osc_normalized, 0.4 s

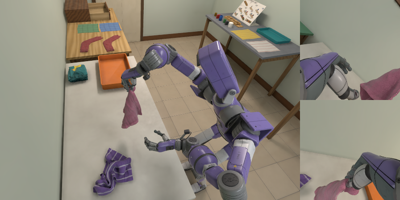R 582 -153 412, 3 -2 -100, 84 -53 4, 0, tips 10 37 125, 21 49 125, 8 53 127, -12 47 122. L 501 18 204, 46 -87 -18, -88 -47 0, 57, tips 15 -11 124, 21 -83 125, 4 -83 125, -13 -83 122. Base. Camera 705 527 1034, -24 -66 -71, -96 29 5

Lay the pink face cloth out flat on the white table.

[0.031, 0.117, 0.003, 0.000, 0.000, 0.000, 1.00, 0.000, 0.000, 0.000, 0.000, 0.000, 0.000, 0.000, 0.000, 0.000, 0.000, 0.000, 0.000, 0.000, 0.000, 0.000, 0.000, 0.000, 0.000, -0.19, 0.000, 0.000, 0.000, 0.000, 0.000, 0.000, 0.000, 0.000, 0.000, 0.000, 0.000, 0.000, -0.030, -0.113, 0.000]
